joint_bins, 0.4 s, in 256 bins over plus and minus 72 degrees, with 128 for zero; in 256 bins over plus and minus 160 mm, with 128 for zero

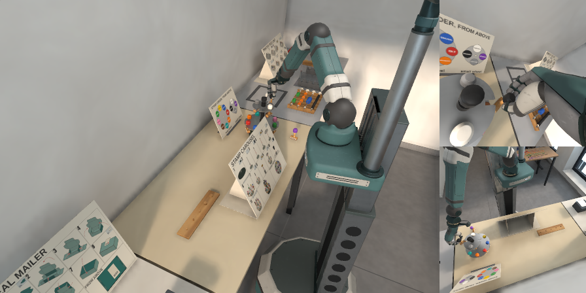R joints 63 48 95 -1 0, 360 -562 234, 1 -2 -100, 45 -89 2, 20, tips 15 30 124, 23 64 125, 7 64 125. Torso joints 796. Base. Camera 232 1128 1139, 20 -77 -61, -97 -26 1

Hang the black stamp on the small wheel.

124 125 136 121 128 13 128 128 128 128 128 128 128 128 128 128 128 128 128
